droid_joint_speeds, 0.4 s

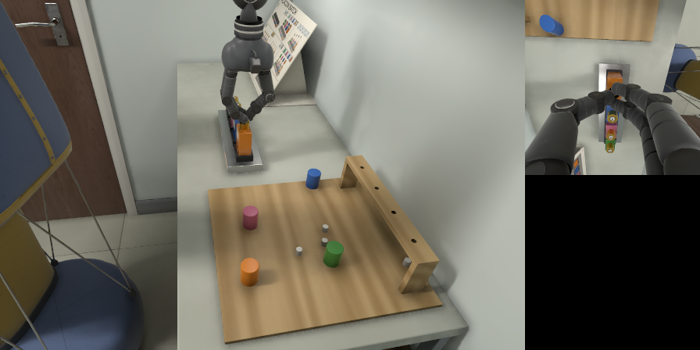R joints 130 7 -112 104 -64 34 -8, 653 131 145, 0 -1 -100, -96 -27 1, 0, tips 0 -8 173, 15 7 175, -15 7 175. Torso joints 535. Base. Camera 739 -586 531, -4 78 -62, 99 9 5

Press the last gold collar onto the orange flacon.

[-0.04, -0.01, -0.01, 0.01, 0.01, -0.05, 0.01, 0.96, 0.000, 0.000, 0.000, 0.000, 0.000, 0.000, 0.000, -0.002, 0.001, 0.000, 0.000, 0.000, 0.000]
